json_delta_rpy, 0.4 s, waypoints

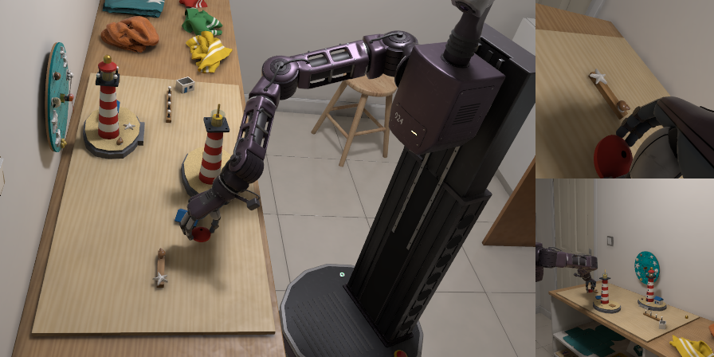R 625 -40 64, 0 0 -100, 100 -5 0, 42, tips 12 10 104, 20 65 105, 5 64 105, -8 34 51, -18 34 46. Base. Camera 1048 777 1032, -44 -63 -64, -88 45 17

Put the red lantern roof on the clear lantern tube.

{"arm": {"position": {"x": -13.4, "y": -66.6, "z": 75.0}, "rotation": {"roll": -0.2, "pitch": 0.4, "yaw": -0.5}, "grip": 0.34, "thumb": {"thumb_x": 0.1, "thumb_y": 5.2, "thumb_z": -0.4}, "index": {"index_x": -0.3, "index_y": -2.6, "index_z": -0.3}, "middle": {"middle_x": 0.0, "middle_y": -2.7, "middle_z": -0.4}, "ring": {"ring_x": 0.0, "ring_y": 0.5, "ring_z": -0.5}, "little": {"little_x": 0.2, "little_y": 0.0, "little_z": -0.1}}}
